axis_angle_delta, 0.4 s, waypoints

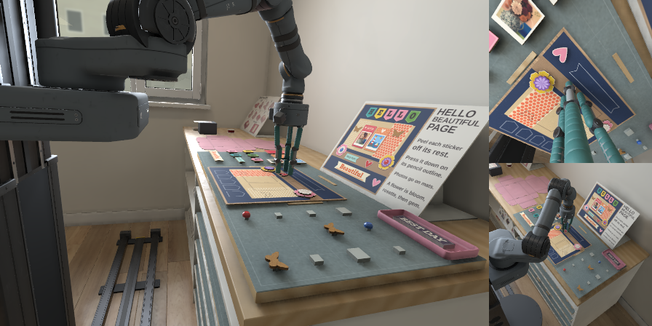R 550 156 44, 0 -1 -100, 100 -1 0, 28. Base. Camera 218 -562 251, 26 93 -25, 97 -25 7

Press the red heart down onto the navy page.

position: -0.6 1.4 0.2; gripper: 2.0
base: 0.0 0.0 0.0
